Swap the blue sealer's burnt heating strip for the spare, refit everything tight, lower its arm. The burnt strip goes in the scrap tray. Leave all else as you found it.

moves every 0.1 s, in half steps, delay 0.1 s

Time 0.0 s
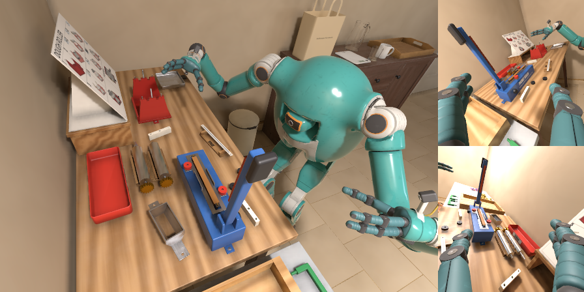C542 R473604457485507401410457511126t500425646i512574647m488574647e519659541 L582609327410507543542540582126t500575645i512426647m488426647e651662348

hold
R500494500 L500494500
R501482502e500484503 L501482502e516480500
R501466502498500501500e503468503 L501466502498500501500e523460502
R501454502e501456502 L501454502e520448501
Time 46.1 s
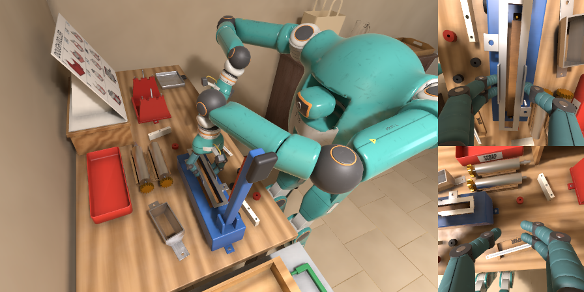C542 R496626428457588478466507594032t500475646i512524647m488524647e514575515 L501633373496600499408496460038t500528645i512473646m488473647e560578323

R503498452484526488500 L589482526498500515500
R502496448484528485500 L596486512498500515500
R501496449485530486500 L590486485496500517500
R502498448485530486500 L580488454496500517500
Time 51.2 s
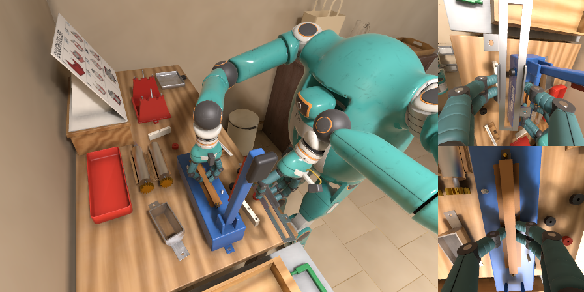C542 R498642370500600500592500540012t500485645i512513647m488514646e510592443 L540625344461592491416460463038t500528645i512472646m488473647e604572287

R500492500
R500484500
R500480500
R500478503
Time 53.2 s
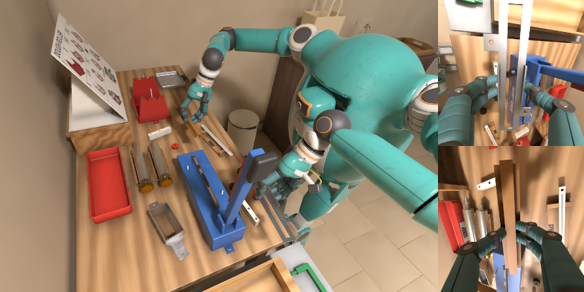C542 R480633435470594486584534542011t500485645i512514647m488514646e515584516 L540625344461591491416460463038t500528645i512472646m488473647e604572287

R483572547513498473500
R488584526515498471500
R494580508515498474500
R497566500511498480500
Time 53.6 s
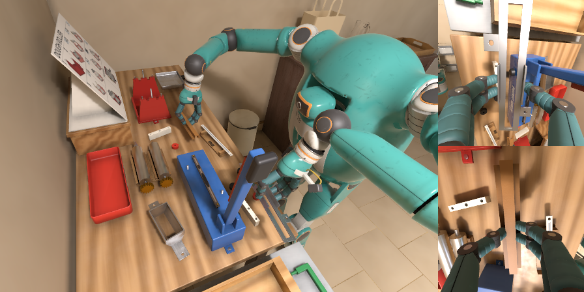C542 R477650447492600496588508546011t500485645i512514647m488514646e515589514 L540625344461592491416460463038t500528645i512472646m488473647e604572287

R499544498507498486500
R500524500
R500514500
R501510502
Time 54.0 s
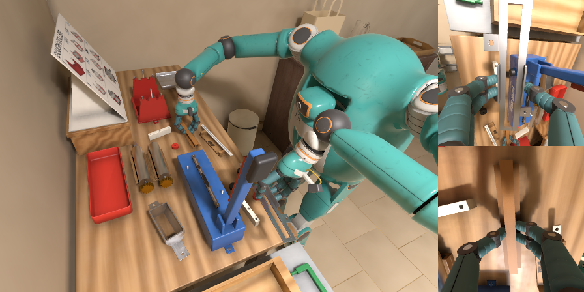C542 R476658447501600500588499548011t500485645i512514647m488514646e514592511 L540625344461591491416460463038t500528645i512472646m488473647e604572287

R500506500
R500502500
hold
hold
Rt500509497i500492497m500493498
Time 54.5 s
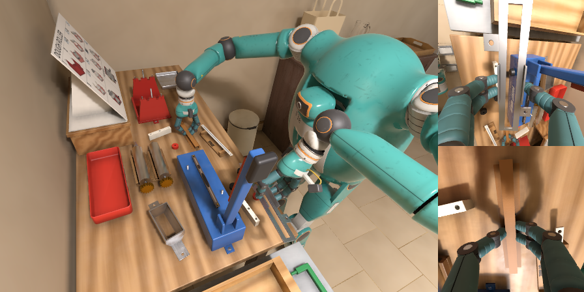C542 R477660447501600500588499548013t500484646i512514647m488514647e515593511 L540625344461592491416460463038t500528645i512472646m488473647e604572287

Rt500503499i500497499m500498499
Rt500499500i500501500m500501500
Rt500498500i500502500m500502500
Rt500497500i500503500m500503500
Rt500496500i500504500m500504500
Rt500494500i500507500m500506500
Rt500496500
Ri500503500
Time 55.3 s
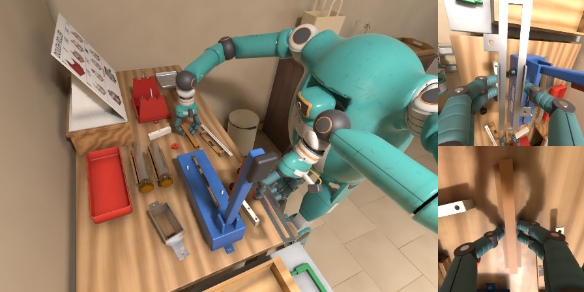C542 R477660447501600500588499548022t500479646i512519647m488519647e515593511 L540625344461592491416460463038t500528645i512472646m488473647e604572287

hold
R500498500
R500484500
R500466500500502503500
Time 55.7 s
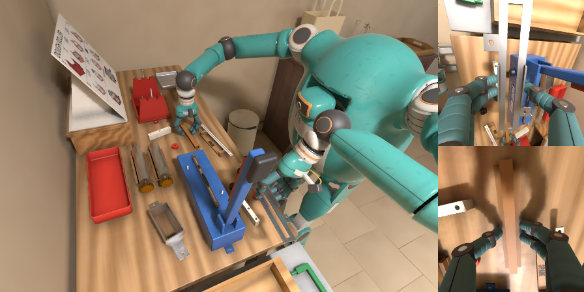C542 R477658447501600500588499547027t500477646i512522647m488522647e514592511 L540625344461592491416460463038t500528645i512472646m488473647e604572287

R500448500497506508500
R503432500493512514500
R506416500490516516500
R511410498490518519500
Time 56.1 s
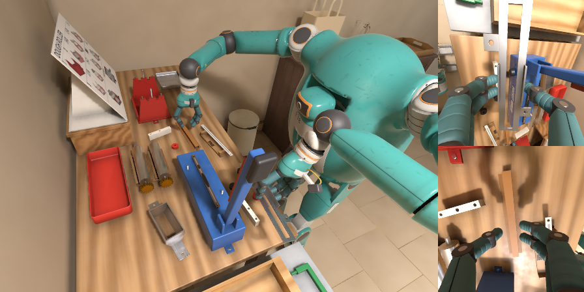C542 R477644447491600496591510540027t500477646i512522647m488522647e516585516 L540625344461591491416460463038t500528645i512472646m488473647e604572287

R532416491490520519500
R555430484489520518500
R574460478486518517500
R582486476486518517500
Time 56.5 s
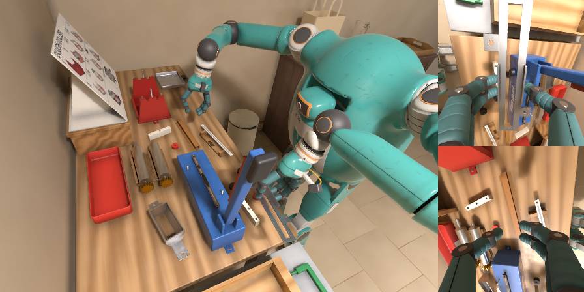C542 R485629444477597491593525527027t500477646i512522647m488522647e518579521 L540625344461592491416460463038t500528645i512472646m488473647e604572287

R572500479491514514500
R552504484492510509500
R526504490495506504500
hold
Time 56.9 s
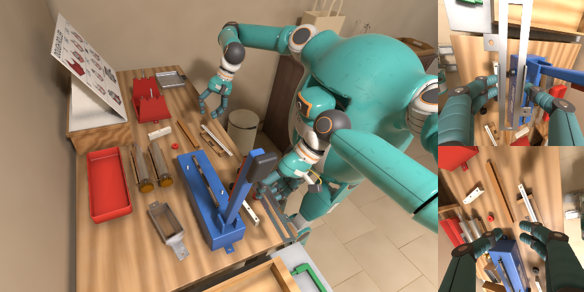C542 R499629440466593487592535515027t500477646i512522647m488522647e519581522 L540625344461592491416460463038t500528645i512472646m488473647e604572287

hold
hold
hold
B500499501
B502498508
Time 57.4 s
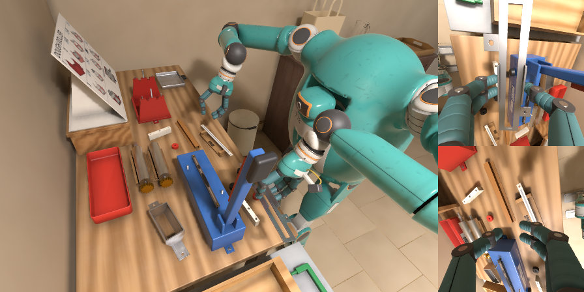C542 R499629440467593487592535515027t500477646i512522647m488522647e519581522 L540625344461591491416460463038t500528645i512472646m488473647e604572287

B505497520
B508494534
B511492547
B514490557
